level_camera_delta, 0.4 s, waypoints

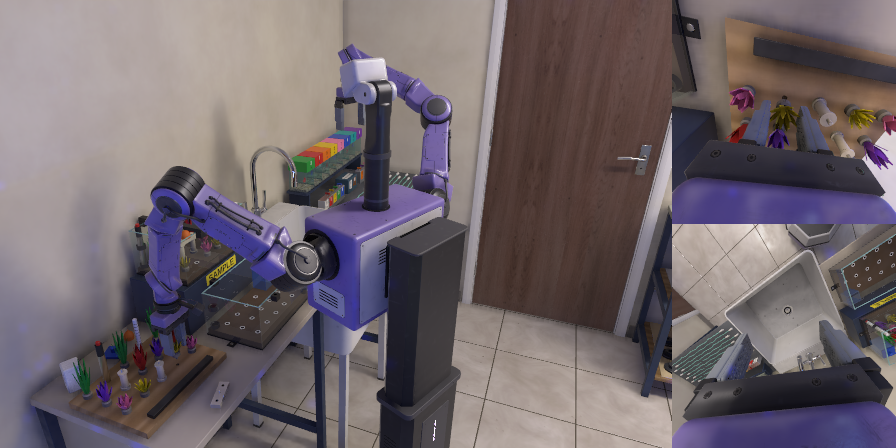R 47 391 1681, 0 100 0, -72 0 -70, 94. L -448 865 1116, 0 100 0, -40 0 -92, 38. Base. Camera 929, 0 41 91, 100 1 0

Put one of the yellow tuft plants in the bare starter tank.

R501500500500500500500 L530401532500500500496 B500500500
